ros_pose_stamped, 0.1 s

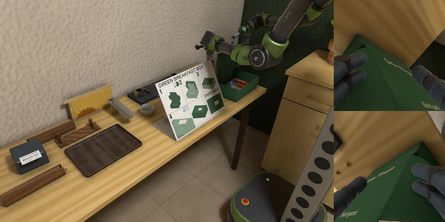R 663 -284 231, 8 47 -88, -48 -75 -44, 56, tips 0 -37 145, 12 36 147, -12 36 146. L 638 12 230, 20 -41 -89, 60 -67 44, 57, tips 0 37 145, 12 -36 146, -12 -36 146. Base. Camera -236 1117 794, 63 -54 -56, -65 -76 0
right_pose: {position: {x: 0.6628, y: -0.2845, z: 0.2308}, orientation: {x: -0.936, y: 0.252, z: 0.023, w: 0.243}}
right_gripper: {position: 0.0565}
right_thumb: {thumb_x: 0.0000, thumb_y: -0.0373, thumb_z: 0.1453}
right_index: {index_x: 0.0115, index_y: 0.0363, index_z: 0.1466}
right_middle: {middle_x: -0.0115, middle_y: 0.0364, middle_z: 0.1464}
left_pose: {position: {x: 0.6384, y: 0.0118, z: 0.2301}, orientation: {x: 0.913, y: 0.333, z: 0.022, w: 0.234}}
left_gripper: {position: 0.0566}
left_thumb: {thumb_x: 0.0000, thumb_y: 0.0375, thumb_z: 0.1454}
left_index: {index_x: 0.0115, index_y: -0.0361, index_z: 0.1465}
left_middle: {middle_x: -0.0115, middle_y: -0.0364, middle_z: 0.1465}
base: {forward: 0.0000, left: 0.0000, turn_left: 0.000}

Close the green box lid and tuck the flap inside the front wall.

right_pose: {position: {x: 0.6336, y: -0.2721, z: 0.2202}, orientation: {x: -0.937, y: 0.253, z: 0.021, w: 0.242}}
right_gripper: {position: 0.0569}
right_index: {index_x: 0.0115, index_y: 0.0371, index_z: 0.1467}
right_middle: {middle_x: -0.0115, middle_y: 0.0371, middle_z: 0.1464}
left_pose: {position: {x: 0.6117, y: -0.0053, z: 0.2200}, orientation: {x: 0.913, y: 0.334, z: 0.023, w: 0.235}}
left_gripper: {position: 0.0570}
left_thumb: {thumb_x: 0.0000, thumb_y: 0.0374, thumb_z: 0.1454}
left_index: {index_x: 0.0115, index_y: -0.0363, index_z: 0.1464}
left_middle: {middle_x: -0.0115, middle_y: -0.0360, middle_z: 0.1464}
base: {forward: 0.0000, left: 0.0002, turn_left: 0.000}
